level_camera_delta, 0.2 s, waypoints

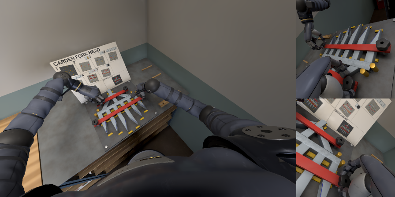R -46 564 406, 0 100 0, -53 0 85, 25, tips 14 26 124, 24 64 125, 6 68 125, -10 43 55, -22 42 51. L -337 560 347, 0 100 1, -100 0 8, 38, tips 15 -20 124, 23 -74 126, 7 -73 125, -10 -40 66, -21 -39 59. Base. Head -14 56. Camera 1477, 0 83 56, 100 0 0

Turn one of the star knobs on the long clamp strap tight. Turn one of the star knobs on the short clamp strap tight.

R503499503500501500485t508518495i498493498m499490496r500499500l500500500 L501500500500500500499t500501500i500500500m500500500r500501500l500500500 B500500500
